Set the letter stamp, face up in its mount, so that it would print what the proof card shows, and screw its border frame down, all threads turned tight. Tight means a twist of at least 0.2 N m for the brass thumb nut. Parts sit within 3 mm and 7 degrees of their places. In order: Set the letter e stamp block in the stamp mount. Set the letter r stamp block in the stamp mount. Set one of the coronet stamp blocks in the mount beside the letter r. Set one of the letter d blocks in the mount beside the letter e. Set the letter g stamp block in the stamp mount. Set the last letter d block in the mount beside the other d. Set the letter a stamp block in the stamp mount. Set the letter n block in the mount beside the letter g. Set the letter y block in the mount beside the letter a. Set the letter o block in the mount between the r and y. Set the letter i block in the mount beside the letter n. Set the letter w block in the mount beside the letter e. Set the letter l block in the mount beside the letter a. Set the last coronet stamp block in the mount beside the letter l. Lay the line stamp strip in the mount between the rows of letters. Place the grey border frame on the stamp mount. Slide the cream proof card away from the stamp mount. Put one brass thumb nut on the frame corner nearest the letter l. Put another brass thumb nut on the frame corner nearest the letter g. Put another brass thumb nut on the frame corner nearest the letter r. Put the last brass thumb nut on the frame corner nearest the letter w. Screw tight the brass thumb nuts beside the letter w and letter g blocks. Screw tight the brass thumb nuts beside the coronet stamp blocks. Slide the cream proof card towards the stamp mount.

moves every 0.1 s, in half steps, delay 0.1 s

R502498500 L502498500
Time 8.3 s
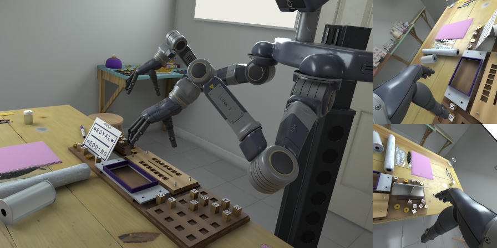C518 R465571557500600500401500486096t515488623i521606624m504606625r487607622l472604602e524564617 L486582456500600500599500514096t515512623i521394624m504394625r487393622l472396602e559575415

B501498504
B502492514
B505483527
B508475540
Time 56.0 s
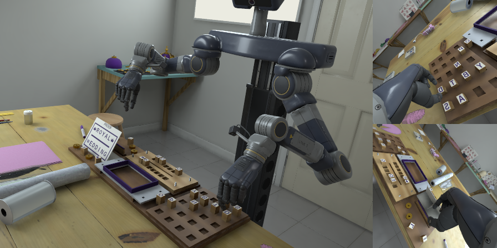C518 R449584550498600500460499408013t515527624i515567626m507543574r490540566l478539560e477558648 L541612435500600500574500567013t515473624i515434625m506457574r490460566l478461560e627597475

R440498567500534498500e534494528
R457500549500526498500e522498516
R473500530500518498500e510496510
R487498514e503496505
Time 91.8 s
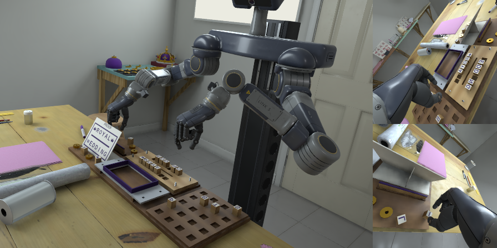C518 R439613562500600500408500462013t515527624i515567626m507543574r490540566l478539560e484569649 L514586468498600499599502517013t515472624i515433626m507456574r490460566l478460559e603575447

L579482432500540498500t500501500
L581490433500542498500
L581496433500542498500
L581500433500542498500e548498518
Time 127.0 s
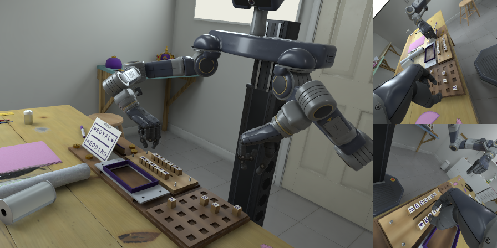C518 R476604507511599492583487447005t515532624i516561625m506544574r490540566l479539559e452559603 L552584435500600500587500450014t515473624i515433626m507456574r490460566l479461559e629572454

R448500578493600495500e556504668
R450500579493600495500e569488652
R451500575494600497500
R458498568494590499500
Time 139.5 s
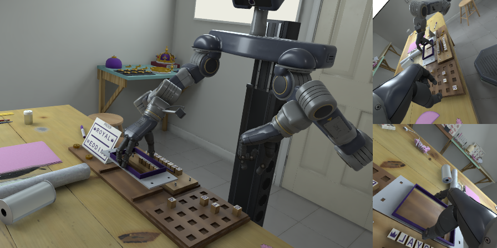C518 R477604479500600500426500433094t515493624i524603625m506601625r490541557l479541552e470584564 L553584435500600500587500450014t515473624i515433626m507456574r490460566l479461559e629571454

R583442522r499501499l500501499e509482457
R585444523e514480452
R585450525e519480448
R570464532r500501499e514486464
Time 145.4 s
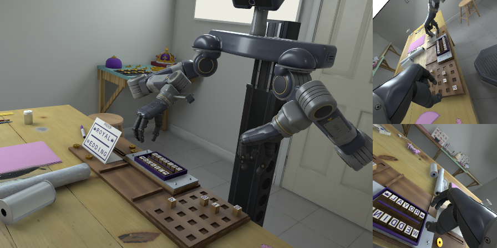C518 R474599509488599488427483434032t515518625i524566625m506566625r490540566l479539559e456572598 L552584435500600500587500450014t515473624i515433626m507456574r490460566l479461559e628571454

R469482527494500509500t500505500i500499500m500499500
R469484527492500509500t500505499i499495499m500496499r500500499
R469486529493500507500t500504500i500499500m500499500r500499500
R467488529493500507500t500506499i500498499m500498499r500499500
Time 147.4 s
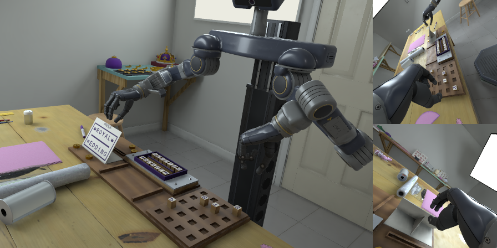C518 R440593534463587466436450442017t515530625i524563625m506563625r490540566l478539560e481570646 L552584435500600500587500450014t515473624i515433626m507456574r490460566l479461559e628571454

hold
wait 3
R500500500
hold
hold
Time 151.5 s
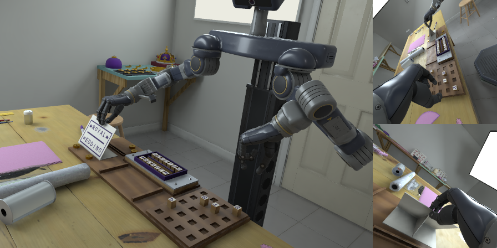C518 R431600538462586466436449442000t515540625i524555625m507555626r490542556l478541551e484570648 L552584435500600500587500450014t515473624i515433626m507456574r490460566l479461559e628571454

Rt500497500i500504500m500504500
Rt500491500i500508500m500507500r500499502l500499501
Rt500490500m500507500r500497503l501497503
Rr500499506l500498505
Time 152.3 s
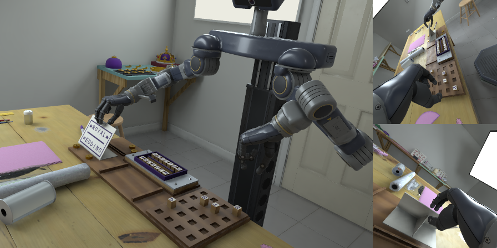C518 R431600538462586466436449442020t515529625i524564625m507564625r490540564l479539557e484570648 L552584435500600500587500450014t515473624i515433626m507456574r490460566l479461559e628571454

Rr500500502
Rr500500502l500500502
R502498502r500500502
R503494505
R507486507l500500501
R512474510
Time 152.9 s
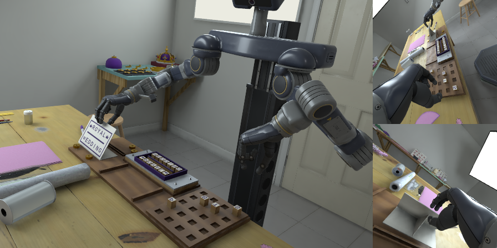C518 R432598539462586466436449442020t515529625i524564625m507564625r490540566l478539559e484569649 L552584435500600500587500450014t515473624i515433626m507456574r490460566l479461559e628571454

R514468513
R514468515
R512474510e505488507
Re515528496
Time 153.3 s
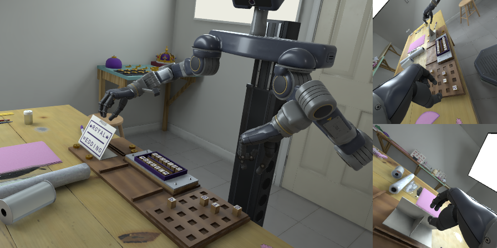C518 R435592541462586466436449442020t515529625i524564625m507564625r490540566l478539559e485565651 L552584435500600500587500450014t515473624i515433626m507456574r490460566l479461559e628571454

Re526560488
R500500502e530570481
Re533572475
Re534572469
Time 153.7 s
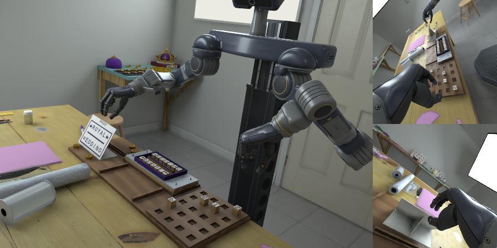C518 R434592541463586466436449442020t515529625i524564625m507564625r490540566l478539559e492579648 L552584435500600500587500450014t515473624i515433626m507456574r490460566l479461559e628571454

Re534568465
R502500502e536568457
Re534566453
Re533562447
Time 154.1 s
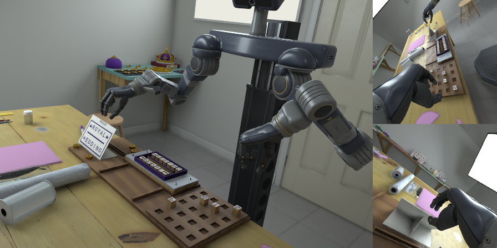C518 R434592541462586466436449442020t515529625i524564625m507564625r490540566l478539559e500594639 L552584435500600500587500450014t515473624i515433626m507456574r490460566l479461559e628571454

Re534558441
Re535554435
Re534548433
Re532542430
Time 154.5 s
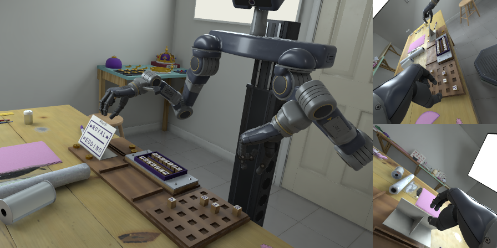C518 R434592541462586466436449442020t515529625i524564625m507564625r490540566l478539559e508606626 L552584435500600500587500450014t515473624i515433626m507456574r490460566l479461559e628571454

Re530536430
Re526530431
Re523524437
Re520518445
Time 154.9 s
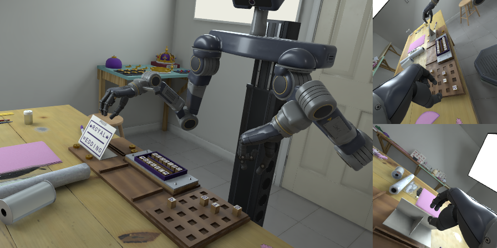C518 R434592541463586466436449442020t515529625i524564625m507564625r490540566l478539559e514613611 L552584435500600500587500450014t515473624i515433626m507456574r490460566l479461559e628571454

R507502505t500496500i500505500m500504500e525514448
R531510511t500494500i500506500m500506500e565516428
R554520515502498498500e598510403
R560532506510484491500
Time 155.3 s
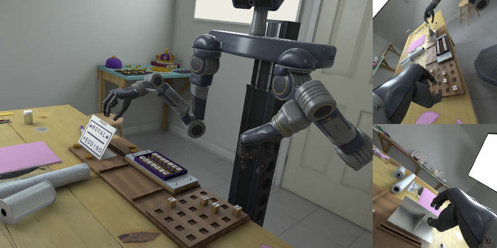C518 R442595543464587466437451440031t515524625i524570625m507570625r490540566l478539559e528616594 L552584435500600500587500450014t515473624i515433626m507456574r490460566l479461559e628571454

R557546489519466483500i500501500
R553556473533448475500e423498570
R555558463541434473500
R553554460546432478500
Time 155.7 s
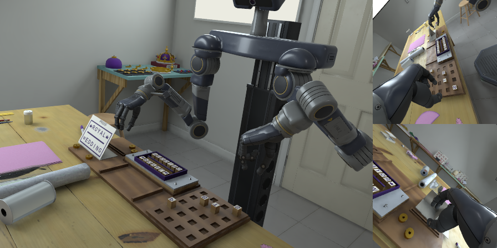C518 R454606537488597478457475413032t515523625i524570625m507570625r490540566l478539559e517615603 L552584435500600500587500450014t515473624i515433626m507456574r490460566l479461559e628571454

R551552464545440483500
R535538476530460489500
R518526491513482496500
R508514499502494498500
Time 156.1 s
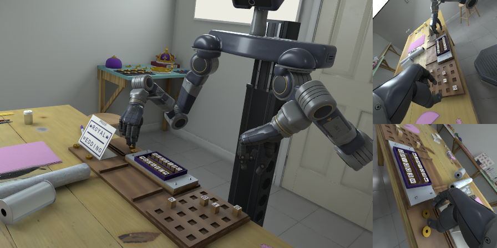C518 R462616532500600500486500401032t515523625i524570625m507570625r490540566l478539559e500610609 L552584435500600500587500450014t515473624i515433626m507456574r490460566l479461559e628571454

hold
R500498502500500500500
hold
R500500502
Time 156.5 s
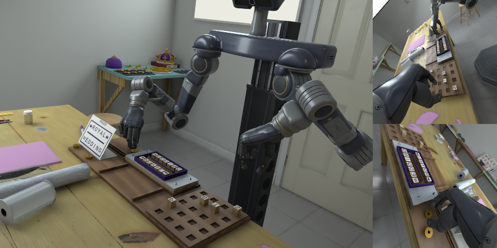C518 R462616533500600500486500401032t515523625i524570625m507570625r490540566l478539559e500610609 L552584435500600500587500450014t515473624i515433626m507456574r490460566l479461559e628571454

R500508500
R500518500
R500526502
R500528502t500506500i500496500m500495500
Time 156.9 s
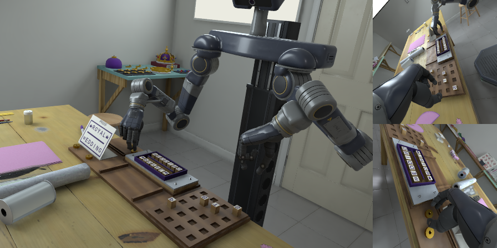C518 R462620532500600500486500401032t515523625i524570625m507570625r490540566l478539559e503611608 L552584435500600500587500450014t515473624i515433626m507456574r490460566l479461559e628571454

R502522500t500507500
R502516502t500507500i500496500m500494500
R500508502t500505500i500495500m500495500
Rt500500499m500499499
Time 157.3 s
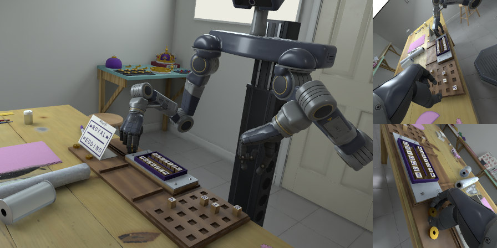C518 R462623532500600500486500401021t515529625i524566625m507565626r490540566l478539559e506612607 L553584435500600500587500450014t515473624i515433626m507456574r490460566l479461559e628571454

Rt500505499i500499500m499498499
R502498502t501510497i499499499m499497498r500500497l501501498e495496507
R502486502t501511497i499498499
R500472500i499496499m500495499r500500497l501501497
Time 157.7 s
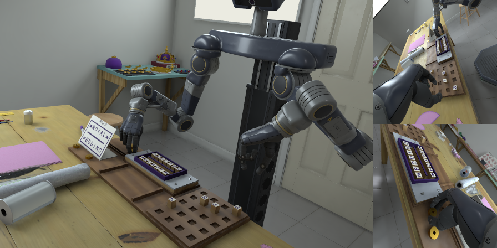C518 R462622532500600500486500401019t515531624i524566625m506565625r490540564l479540558e505611608 L552584435500600500587500450014t515473624i515433626m507456574r490460566l479461559e628571454

R505458495500496500500t500508498r500500497
R513450484500490500500r500500497l500500498
R529454460500478500500m500495498r500500497l500500498
R546464435498466500500
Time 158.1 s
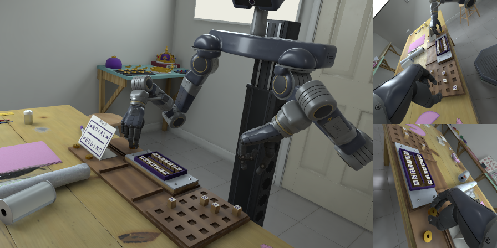C518 R465613528500600500495500400019t515531624i524565625m506565626r490540561l479540555e493607608 L552584435500600500587500450014t515473624i515433626m507456574r490460566l479461559e628571454

R554480422498460500500r500501497l500501498
R557494418500458500500
R557498416500456500500
R557498416498456500500r500501498l500501498e446464436
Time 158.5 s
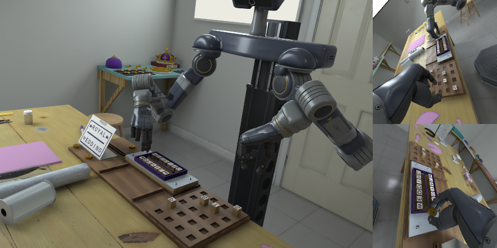C518 R478610510500600501527501404019t515531624i524565625m506564625r490541558l478541553e479600597 L552584435500600500587500450014t515473624i515433626m507456574r490460566l479461559e628571454

R557500414498456500500
R559500417498456500500
R559500417498456500500t499508498r499501499l500500499
R557500416498456500500
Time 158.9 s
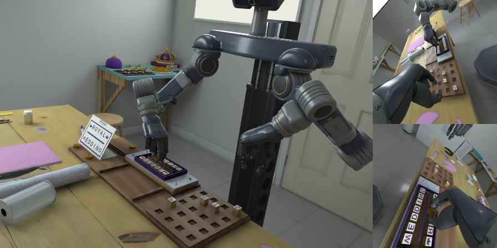C518 R490610491500600501557501418019t515531624i524565625m506564625r490542556l478542551e470591579 L552584435500600500587500450014t515473624i515433626m507456574r490460566l479461559e628571454

R557500416498456500500
R555500418498456500500
R546508431498462500500e512460417
R535516449498472500500e514472440
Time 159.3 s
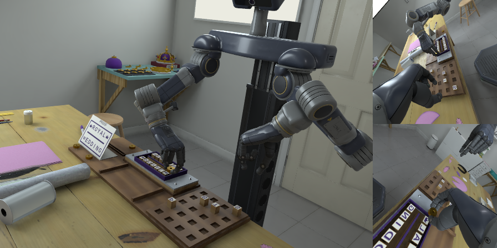C518 R502611473500600501580501440019t515531624i524565625m506564625r490542556l478542551e471582558 L553584435500600500587500450014t515473624i515433626m507456574r490460566l479461559e629571454

R519518475498486500500
R505516493
R498508502498500500500
R499502504
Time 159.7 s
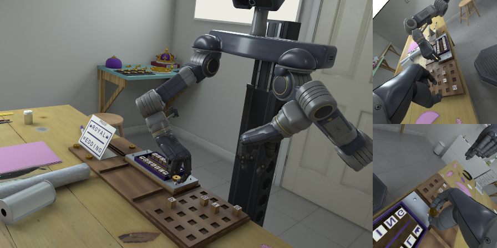C518 R504614469500600500584500446019t515531624i524565625m506564625r490542556l478542551e473581554 L552584435500600500587500450014t515473624i515433626m507456574r490460566l479461559e629571454

hold
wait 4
R499500504
hold
hold
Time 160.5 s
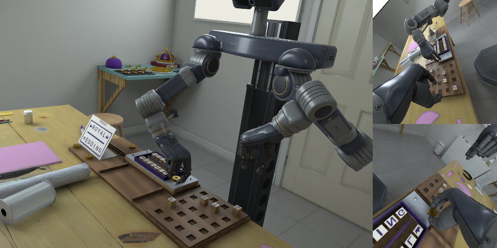C518 R504614469500600500584500445019t515531624i524565625m506564625r490542556l478542551e473581555 L553584435500600500587500450014t515473624i515433626m507456574r490460566l479461559e629572454

hold
R499500504
R499502504
R499506504
R499508504
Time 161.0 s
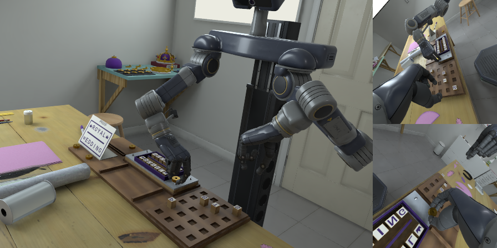C518 R504615469500600500584500445019t515531624i524565625m506564625r490542556l478542551e473582555 L552584435500600500587500450014t515473624i515433626m507456574r490460566l479461559e629572454

R500508502
R500506502500504500500
R501504504500526500500
R499500504500554500500
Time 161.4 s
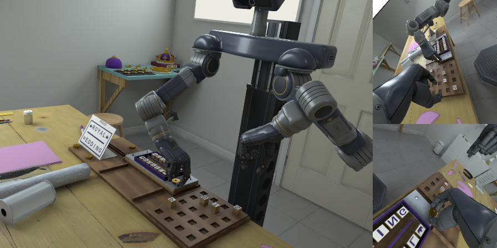C518 R504617469500600500579500439019t514531624i524565625m506565625r490542556l478542551e473584557 L553584435500600500587500450014t515473624i515433626m507456574r490460566l479461559e629572454

R499500504500578500500
R499500504500594502500
R501500504500600500500
R501500504498602500500
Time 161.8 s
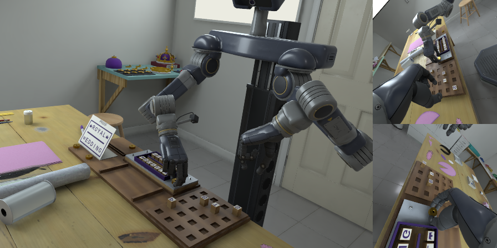C518 R505617470500600500525500403019t514531624i524565625m506565625r490542556l478542551e476592565 L553584435500600500587500450014t515473624i515433626m507456574r490460566l479461559e629572454

R502500502500604500500
R502500502500604500500t501507498i499495498e537508464
R502500502500592502500
R502500502500574502500
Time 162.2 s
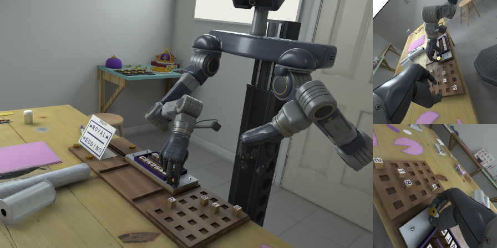C518 R505617470500600500453500412019t514531624i524565625m506565625r490542556l478542551e484595559 L553584435500600500587500450014t515473624i515433626m507456574r490460566l479461559e628571454

R501498504500546500500
R499498504
hold
hold
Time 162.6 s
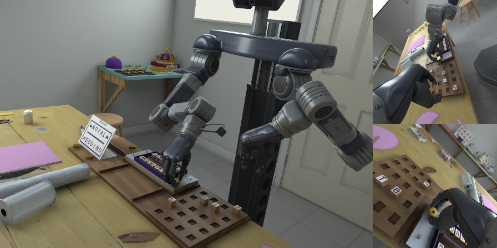C518 R505617470500600500436500423019t514530624i524565625m506564625r490542556l478542551e487595555 L552584435500600500587500450014t515473624i515433626m507456574r490460566l479461559e628571454

Rt501507499i499496499m500496499
Rt500503500i500498500m500498500
Rt500499500i500501500m500501500
Rt500498500i500502500m500502500
Rt500497500i500503500m500503500
Rt500496500i500504500m500504500
Rt500496500m500504500r500499501l500499501
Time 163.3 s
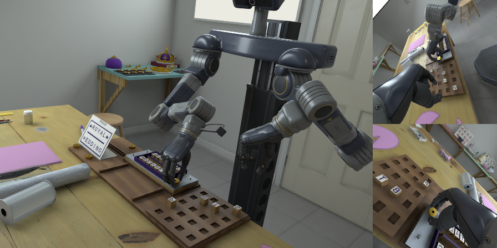C518 R505617470500600500436500423025t514527625i524568625m506567626r490542556l478542551e487595555 L552584435500600500587500450014t515473624i515433626m507456574r490460566l479461559e628571454

Ri500501500r501497503l500500503
Rt501498500r500498506l500499503
Rl501498506
Ri500500501r500500503
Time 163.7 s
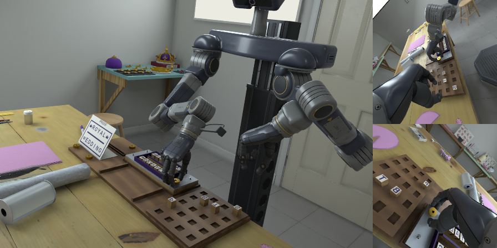C518 R505617470500600500436500423031t515524625i524570625m506570626r490540560l478541554e487595555 L553584435500600500587500450014t515473624i515433626m507456574r490460566l479461559e628571454

Rr500500502l500500503
R502496502i500501500r500500502l500500502
R502488502r500500502
R499478504r500500502l501500501
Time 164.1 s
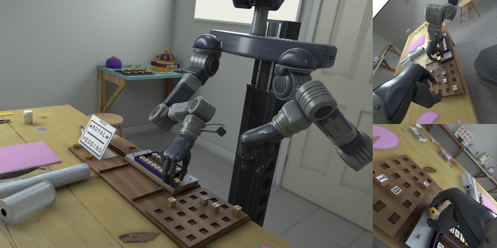C518 R505617470500600500436500423031t515524625i524570626m506570626r490540563l478539558e487594555 L552584435500600500587500450014t515473624i515433626m507456574r490460566l479461559e628571454

R491474517r500500502l501500501
R480476533
R466484559e480514543
R452494581e480524572
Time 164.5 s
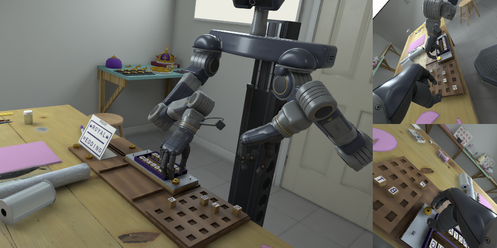C518 R502612475500600499436500423032t515524625i524571625m506570626r490540566l479539560e484596560 L553584435500600500587500450014t515473624i515433626m507456574r490460566l479461559e628571454

R443498594
R443498596502498500500
R443500596
R441500593e521530593
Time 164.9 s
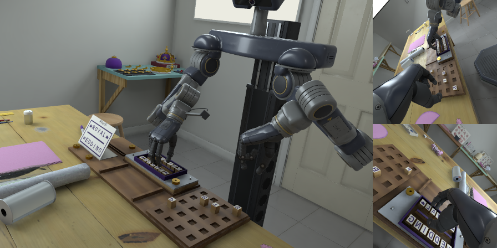C518 R490611494500600500437500423032t515524625i524571625m506570626r490540566l479539560e485603580 L552584435500600500587500450014t515473624i515433626m507456574r490460566l479461559e628571454

R441500593500498500500e531528591
R443500596e544526585
R443500596502498500500
R441500595
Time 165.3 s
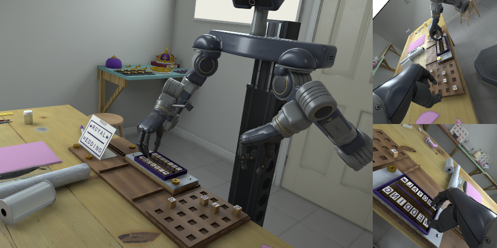C518 R477611515500600499438499422032t515524625i524571625m506570626r490540566l479539560e495609599 L552584435500600500587500450014t515473624i515433626m507456574r490460566l479461559e628571454

R443502596
R443502596
R446508588502498500500e551510521
R452516577e547508512
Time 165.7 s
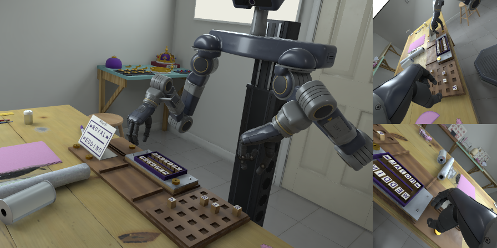C518 R463612537500600499438500421032t515524625i524571625m506570626r490540566l479539560e509613606 L553584435500600500587500450014t515473624i515433626m507456574r490460566l479461559e628571454

R469520551e541506499
R485518526e530506491
R496512510e515504493
Re504502499
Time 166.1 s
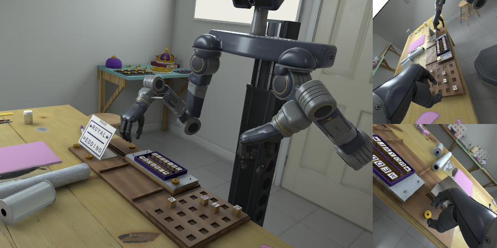C518 R459615544500600500439500421032t515524625i524571625m506570626r490540566l479539560e516614604 L552584435500600500587500450014t515473624i515433626m507456574r490460566l479461559e628571454

hold
hold
R500510500
R500520500
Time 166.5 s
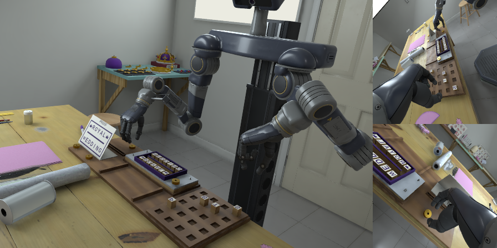C518 R459617544500600500439500421032t515524625i524571625m506570626r490540566l479539560e518614604 L552584435500600500587500450014t515473624i515433626m507456574r490460566l479461559e628571454

R502526500
R502528500t500505500i500496500m500495500
R500522500t500506500i500495500
R500516502t500506500i500495500m500494500
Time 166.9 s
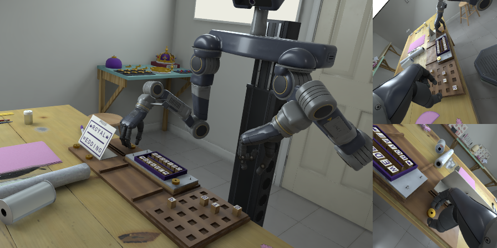C518 R459622543500600500439500421025t515527625i524568625m506567626r490540566l479539560e526615596 L553584435500600500587500450014t515473624i515433626m507456574r490460566l479461559e628571454

Rt500505500i500495500m500495500
R502502502t500501499i500499500m500499499
Rt500505498i500498499m500498498r500500499l500500499
R502498502t501509497i499497499m500497498r500500497l500500497
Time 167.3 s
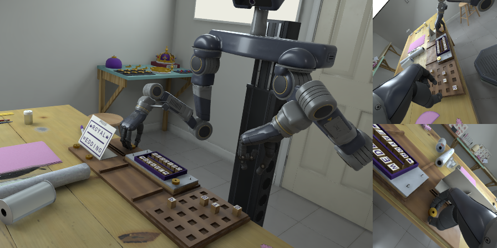C518 R459623543500600500439500421021t515529624i524565625m506565625r490540566l479539560e529615594 L552584435500600500587500450014t515473624i515433626m507456574r490460566l479461559e628571454

R500486502l501500497
R502472502m500496499r500500497
R505458497500496500500t500506499r500500497l501501498e434494552
R514452488498488500500l500500498e418488551
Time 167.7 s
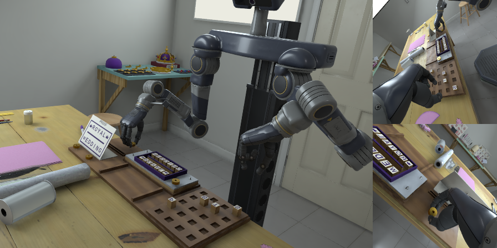C518 R459618543500600500439500420019t515531624i523565625m506565625r490540562l479540556e520615602 L552584435500600500587500450014t515473624i515433626m507456574r490460566l479461559e628571454

R532454465498472500500r500500497l500500498e414482542
R550464446500458500500t500507498r500501497l500500498e416478526
R562480434500448500500e428478508
R567494426500444500500r500501498l500501498e436480495
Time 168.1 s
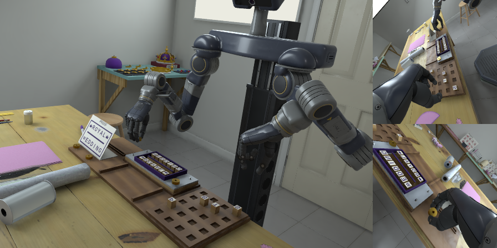C518 R469610532500600500465500406019t515530624i523565625m506564625r490540558l479540554e502610608 L552584435500600500587500450014t515473624i515433626m507456574r490460566l479461559e628571454

R570500425498442500500e436478485
R570500425498442498500
R570500425498444498500r500501499l500501498
R570500425498442500500
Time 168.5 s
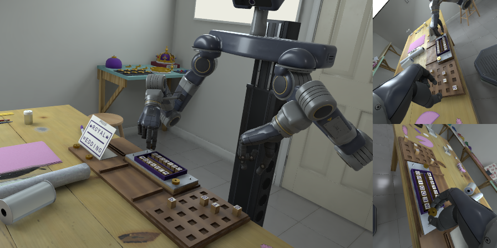C518 R484610515500600501507501400019t515530624i523565625m506564625r490541557l478541552e487605602 L552584435500600500587500450014t515473624i515433626m507456574r490460566l479461559e628571454

R570500425498442500500
R570500425498442500500r499501499
R570500425498442500500
R568500424498442500500
